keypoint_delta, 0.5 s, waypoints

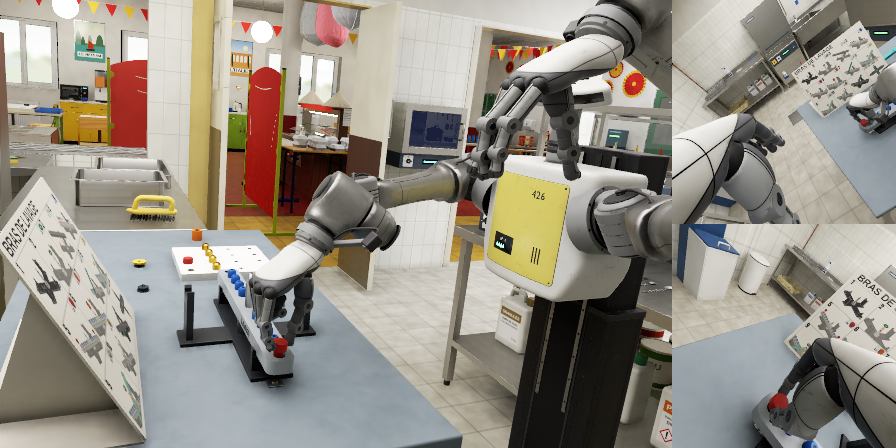R -54 358 749, -1 100 -1, -76 -1 -65, 8, tips 16 33 134, 17 66 135, 7 49 68, -11 47 60. L 217 54 598, 0 100 0, 93 0 38, 104, tips 9 10 133, 25 -112 135, 7 -113 135, -11 -113 131. Base. Camera 440, 2 23 97, 100 -9 0

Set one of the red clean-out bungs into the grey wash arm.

R498494499495501497507501508t508530488i505471487m500499501r500499500 L499501499 B500500500
